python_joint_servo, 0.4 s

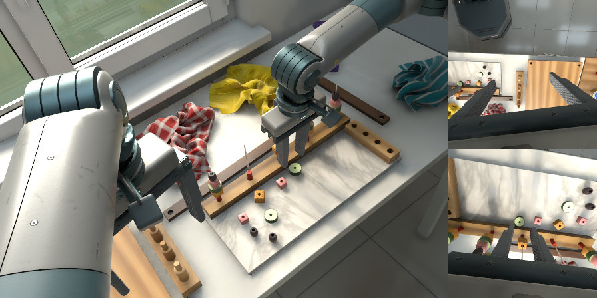R joints 100 19 -95 103 -87 86 -86, 581 -22 78, 9 -2 -100, 19 98 0, 39. L joints -22 136 35 105 132 -83 36, 506 349 302, 0 0 -100, 0 100 0, 128. Torso joints 575. Camera 219 409 780, 54 -38 -76, -70 -69 -15
right.servo_j([1.742, 0.331, -1.667, 1.790, -1.513, 1.503, -1.502])
right.gripper.move(0.039)
left.servo_j([-0.377, 2.375, 0.604, 1.835, 2.300, -1.454, 0.621])
left.gripper.move(0.128)
torso.move(0.575)

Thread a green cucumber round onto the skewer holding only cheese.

right.servo_j([1.736, 0.348, -1.697, 1.875, -1.603, 1.479, -1.427])
